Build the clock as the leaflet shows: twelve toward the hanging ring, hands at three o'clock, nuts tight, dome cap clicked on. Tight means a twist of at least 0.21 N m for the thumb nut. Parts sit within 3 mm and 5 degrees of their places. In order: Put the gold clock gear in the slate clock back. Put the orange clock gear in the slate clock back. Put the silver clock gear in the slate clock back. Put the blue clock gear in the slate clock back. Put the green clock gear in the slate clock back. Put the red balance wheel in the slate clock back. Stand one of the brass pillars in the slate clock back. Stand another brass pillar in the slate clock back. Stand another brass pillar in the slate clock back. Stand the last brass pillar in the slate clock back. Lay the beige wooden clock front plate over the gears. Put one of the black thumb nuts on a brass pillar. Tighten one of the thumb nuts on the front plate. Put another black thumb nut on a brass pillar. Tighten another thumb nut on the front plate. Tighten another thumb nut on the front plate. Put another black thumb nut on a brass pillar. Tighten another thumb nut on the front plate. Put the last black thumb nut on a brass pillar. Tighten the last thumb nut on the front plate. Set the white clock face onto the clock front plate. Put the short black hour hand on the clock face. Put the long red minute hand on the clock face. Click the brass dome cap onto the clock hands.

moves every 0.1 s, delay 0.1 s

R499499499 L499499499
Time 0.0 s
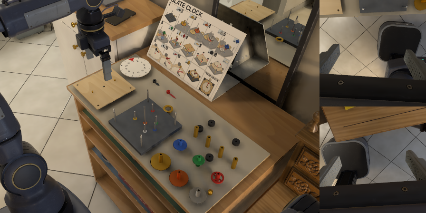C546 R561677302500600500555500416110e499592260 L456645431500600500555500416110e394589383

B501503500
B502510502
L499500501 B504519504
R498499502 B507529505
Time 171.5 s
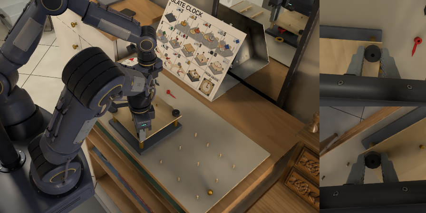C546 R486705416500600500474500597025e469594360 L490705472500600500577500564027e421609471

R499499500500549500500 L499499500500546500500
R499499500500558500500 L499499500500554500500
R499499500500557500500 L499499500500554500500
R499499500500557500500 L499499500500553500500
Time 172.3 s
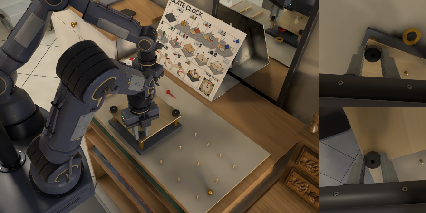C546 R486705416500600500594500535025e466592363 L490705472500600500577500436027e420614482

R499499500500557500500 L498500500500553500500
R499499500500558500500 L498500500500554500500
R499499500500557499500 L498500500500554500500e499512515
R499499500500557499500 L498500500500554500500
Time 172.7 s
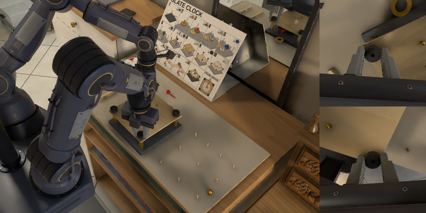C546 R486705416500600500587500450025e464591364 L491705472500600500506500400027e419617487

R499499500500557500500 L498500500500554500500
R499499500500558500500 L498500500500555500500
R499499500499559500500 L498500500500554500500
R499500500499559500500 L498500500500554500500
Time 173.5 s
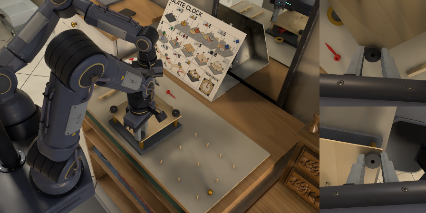C546 R486705416500600500435500424025e460589368 L490705472500600500400500501027e419626497

R499500499500556500500 L499500500500555500500
R499500499500545500500 L499500500500555500500e500513510
R499499499500530500500 L499500501500552500500
R499499500499516500500 L499500501500542500500
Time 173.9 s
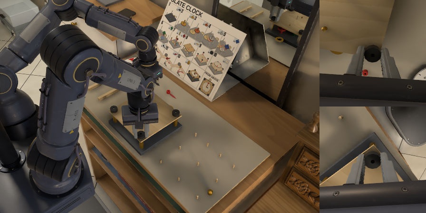C546 R486705416500600501400500493025e458588371 L490705472500600500434500575027e419631501

R499499500500506500514 L499500500500530500515
R499499500500501500509 L499500500500516500507
L499500500500506500500
hold
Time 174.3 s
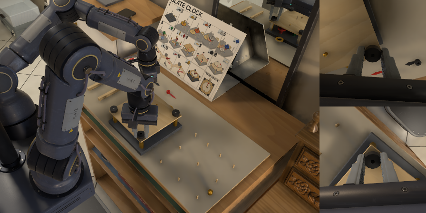C546 R486705416500600500400500508025e458588372 L490705472500600500476500597034e419633502

hold
R499500499
R499500499500496500500 L499499500500496500500
R499499499500475500500 L499499500500477500500
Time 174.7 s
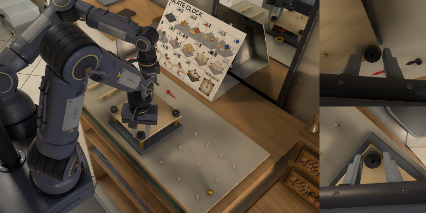C546 R486705416500600500400500508034e458588372 L490705472499600500477500597034e419633502

R499499500500453500500 L499499499500457500500e499494496
R499500500500444500500 L499499499500448499500
R499499500500443500500 L499499500500447500500
R499499499500441500500 L499498500500446500500
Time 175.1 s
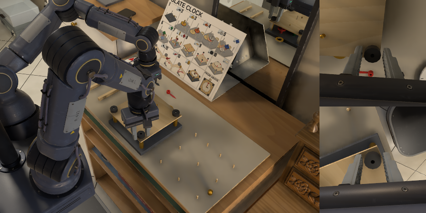C546 R486705416500600500412500452034e459589370 L490705472500600500430500571034e419630500

R499499499500441500500 L499499499500446500500e501492493
R499499500500441500500 L499499500500446500500
R499499500500442500500 L499500500500446500500
R499500500500442500500 L499499500500446500500
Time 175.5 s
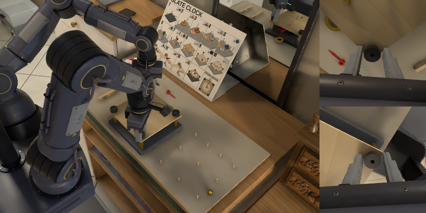C546 R486705416500600500482500402034e462590367 L490705472500600500400500498034e419626497

R499500500500442500500 L499499499500447500500
R499500500500442500500 L499499500500446500500e501493492
R499499499500442500500 L499499500500447500500
R499499500500442500500 L499499500500447500500
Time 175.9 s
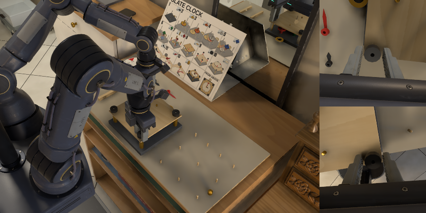C546 R486705416500600500565500424034e464591365 L490705472500600500434500425034e419621493

R499499500500442500500 L499499499500446500500
R499499500500442500500 L499499500500446500500
R499499500500441500500 L499499500500447500500
R499500500500441499500 L499499500500446500500e502494490
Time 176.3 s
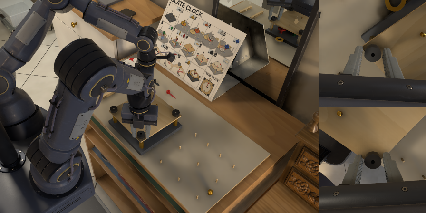C546 R486705416500600500600500502034e466592363 L490705472500600500509500400034e419617487

R499500499500443499500 L499500499500447500500
R499499500500442500500 L499500500500447500500
R499499500500441500500 L499499500500447500500
R499499500500441500500 L499498500500446499500
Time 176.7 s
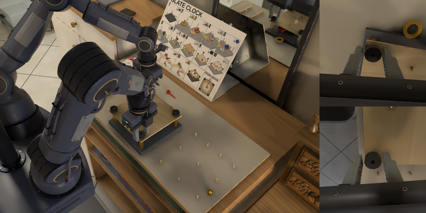C546 R486705416500600500561500579034e468593362 L490705472499600500579501439034e420614482

R499500500500442500500 L499499499500447499500
R499500500500442500500 L499500499500447500500
R499499500500444500500 L499500500500448500500e503497488
R499499500500456500500 L499499500500459500500
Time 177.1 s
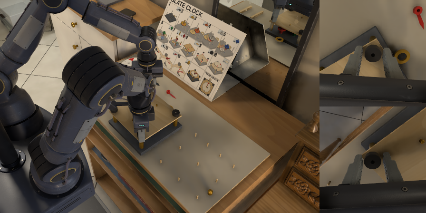C546 R486705416500600500476500597034e470594360 L490705472500600500599500516034e421610475

R499499500500469500466 L498499500500471500466
R499499499500485500500 L499499500500485500500
hold
hold
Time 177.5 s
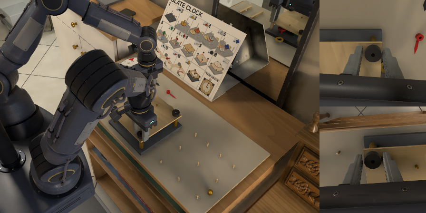C546 R486705416500600500433500574034e471595359 L490705472499600500581500559034e421609472

hold
hold
R499499500500500499500
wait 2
R499499500500524500500 L499500500500522499500
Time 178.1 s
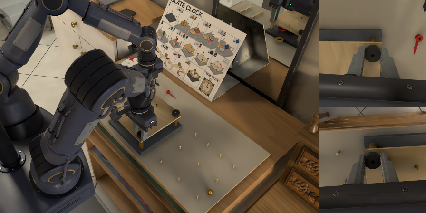C546 R486705416500600500433500574025e471595359 L490705472499600500581501559025e421610472

R499499500500549500500 L499500500500545499500
R499499500500558499500 L499500500500554500500
R499499500500558499500 L499500500500554500500
R499499500500559500500 L499500500500554500500
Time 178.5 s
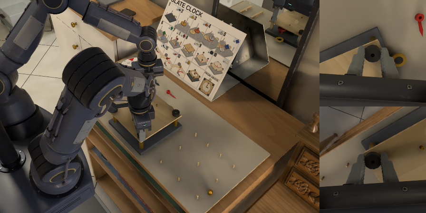C546 R486705416500600500484500599025e469594360 L490705472499600500600501510025e421611476

R499499500500558500500 L498500500500553500500e498509518
R499500500500559500500 L498500500499554500500
R499500500500559500500 L498500500500554500500
R499500500500558500500 L498500500500553500500
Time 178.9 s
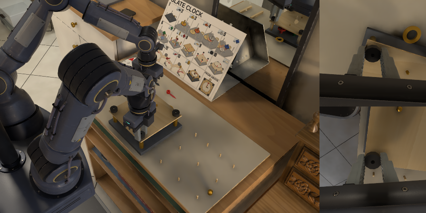C546 R486705416500600501568500574025e467593362 L490705472500600500574500433025e420614483

R499500499500558500500 L498500500500554500500
R499500499500558500500 L498500500500553500500
R499500499500558500500 L498500500500553500500
R499500500500559500500 L498500500500554500500e500512514
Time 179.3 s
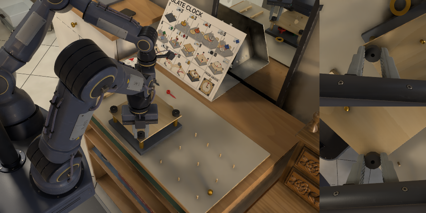C546 R486705416500600500600500495025e465592363 L490705472500600500503500400025e419617488

R499500500500558500500 L498500500500553500500
R499500500500559500500 L498500500500554500500
R499500500500558500500 L498500500500553500500
R499500500500558500500 L498500500500553500500
